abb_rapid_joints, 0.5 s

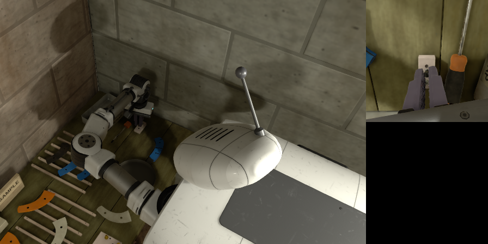R joints 1 96 95 88 -96 -85 -15, 642 -400 51, 1 1 -100, 96 28 1, 7. Torso joints 585. Base. Camera 83 434 1237, 26 -60 -76, -87 -49 9
MoveAbsJ [1.4,96.4,95.4,88.0,-96.0,-85.2,-14.9], vmax, fine, tool0;
g_MoveTo 7.4;
Set_torso [585.1];
Set_base [0.0,0.0,0.0];

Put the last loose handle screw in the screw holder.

MoveAbsJ [1.6,95.5,96.0,87.8,-95.2,-84.6,-15.0], vmax, fine, tool0;
g_MoveTo 0.4;
Set_base [0.1,0.0,0.0];
